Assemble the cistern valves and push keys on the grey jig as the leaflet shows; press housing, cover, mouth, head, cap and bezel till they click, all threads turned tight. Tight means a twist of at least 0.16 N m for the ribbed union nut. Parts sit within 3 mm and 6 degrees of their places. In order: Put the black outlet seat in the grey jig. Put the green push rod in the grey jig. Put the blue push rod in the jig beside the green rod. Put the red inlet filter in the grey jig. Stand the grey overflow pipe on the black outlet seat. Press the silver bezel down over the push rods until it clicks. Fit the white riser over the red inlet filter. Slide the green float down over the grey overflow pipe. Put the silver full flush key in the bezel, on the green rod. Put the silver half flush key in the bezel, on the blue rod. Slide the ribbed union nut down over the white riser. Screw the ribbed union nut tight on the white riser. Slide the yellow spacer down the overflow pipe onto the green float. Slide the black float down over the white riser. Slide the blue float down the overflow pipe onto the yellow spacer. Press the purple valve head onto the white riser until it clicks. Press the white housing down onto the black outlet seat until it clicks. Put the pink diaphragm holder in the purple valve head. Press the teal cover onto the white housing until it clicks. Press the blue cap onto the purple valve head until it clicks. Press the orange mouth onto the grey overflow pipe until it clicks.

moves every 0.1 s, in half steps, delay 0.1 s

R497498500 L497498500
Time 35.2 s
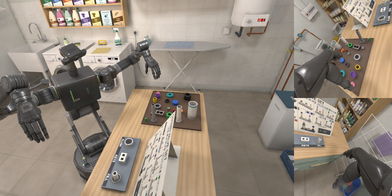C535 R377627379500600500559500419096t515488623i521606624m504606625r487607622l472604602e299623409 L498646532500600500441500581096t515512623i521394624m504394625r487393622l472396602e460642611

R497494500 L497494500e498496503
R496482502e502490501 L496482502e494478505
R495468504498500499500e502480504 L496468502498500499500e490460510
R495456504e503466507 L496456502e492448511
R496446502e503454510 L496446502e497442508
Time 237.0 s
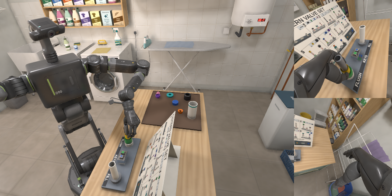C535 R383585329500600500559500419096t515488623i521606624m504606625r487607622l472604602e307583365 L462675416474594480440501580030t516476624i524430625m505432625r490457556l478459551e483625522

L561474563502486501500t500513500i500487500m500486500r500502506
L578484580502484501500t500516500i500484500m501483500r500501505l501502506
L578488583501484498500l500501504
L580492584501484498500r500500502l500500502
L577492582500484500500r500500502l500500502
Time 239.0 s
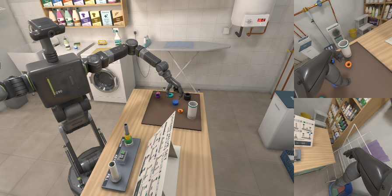C535 R383585329500600500559500419096t515488623i521606624m504606625r487607622l472604602e307583365 L540671496490595471405499531067t515495624i524413626m506413625r490460566l479461560e464602565

L578510580501482498500
L578512580501482498500
L576514579501482498500
L575516578501482498500
L569520572503484500500
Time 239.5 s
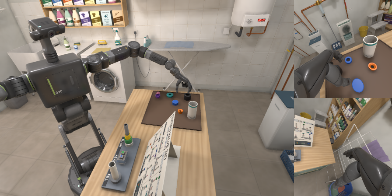C535 R383585329500600500559500419096t515488623i521606624m504606625r487607622l472604602e307583365 L560675517495595470401499516067t515495624i524413626m506413625r490460566l479461560e468606560

L555522557503484500500
L537522538501486498500
L518514520
hold
hold
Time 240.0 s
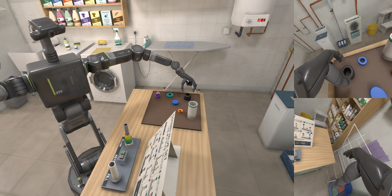C535 R384585329500600500559500419096t515488623i521606624m504606625r487607622l472604602e307583365 L569680526497596471400500507067t515495624i524413626m506412625r490460566l479461560e473610554

L497498500
hold
hold
L497512498
L498526496
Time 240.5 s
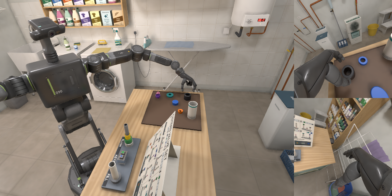C535 R383585329500600500559500419096t515488623i521606624m504606625r487607622l472604602e307583365 L569681526498596471400500507067t515495624i524413626m506412625r490460566l479461560e473610553

L498538496
L498540499
L497536500
L497528500
L497514500
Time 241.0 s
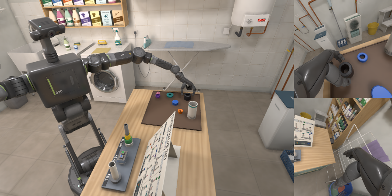C535 R384585329500600500559500419096t515488623i521606624m504606625r487607622l472604602e307583365 L569690526498596471400500507067t515495624i524413626m506412625r490460566l479461560e475614550

hold
hold
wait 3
L497494498
hold
L497496498
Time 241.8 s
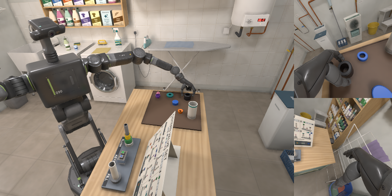C535 R383585329500600500559500419096t515488623i521606624m504606625r487607622l472604602e307583365 L569691526498596471400500507067t515495624i524413626m506412625r490460566l479461560e475614550

hold
hold
Lt500495500i500505500m500505500
hold
Lm500505500
Lt500496500i500505500m500505500
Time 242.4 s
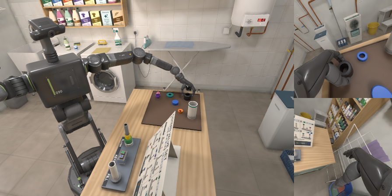C535 R383585329500600500559500419096t515488623i521606624m504606625r487607622l472604602e307583365 L569691525498596471400500507058t515490625i524417626m506417625r490460566l479461560e475614550

Lt500496500i500505500m500505500
Lt500496500i500505500m500505500
Lt500501500i500505500m500505500
L497494498t500497500i500502500m500502500
L493478493t501489499i500503500m500504499r500500498l500500498
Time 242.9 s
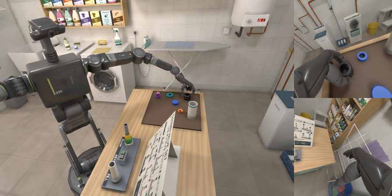C535 R383585329500600500559500419096t515488623i521606624m504606625r487607622l472604602e307583365 L569691525498596471400500507052t515490625i524423626m506423626r490460566l479461560e475614550

L486460482501502498500t501480498i499505499m500505498r500500497
L466452454500504500500i499507499m500507498l501500497
L447456426500506500500t501481497i499510498m500510497r500500497
L438460411500506500500i499511498r500500497l501499497
L435460405500506500500
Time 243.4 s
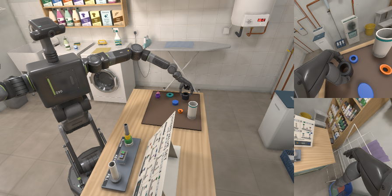C535 R383585329500600500559500419096t515488623i521606624m504606625r487607622l472604602e307583365 L560682512497596471401500511049t515486624i524422625m507422625r490460562l479460556e470607557

L434464406500506500500i499510499r500500497l500500498
L434466406l500500498
L434468406500504500500m499509498r500499497l500500498
L434468406499504502500
L432468405499506502500r500499498l500499498
